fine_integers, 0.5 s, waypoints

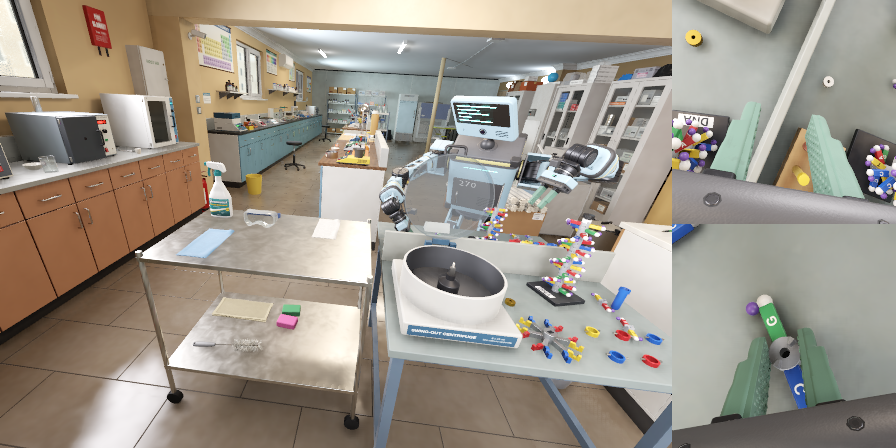R 627 -167 21, -17 65 -74, 97 26 0, 22. L 640 254 316, 31 -39 -87, -78 -63 0, 36. Base. Camera 1896 136 618, -79 -47 -40, -54 84 6
62732,-16718,2073,-15123,-19797,-5911,2232,64027,25399,31593,25569,-12250,6797,3592,0,0,0

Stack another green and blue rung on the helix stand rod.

60847,-15085,9320,-14250,-20638,-5330,0,64046,25400,31582,25565,-12246,6793,3592,-7,-8,-4
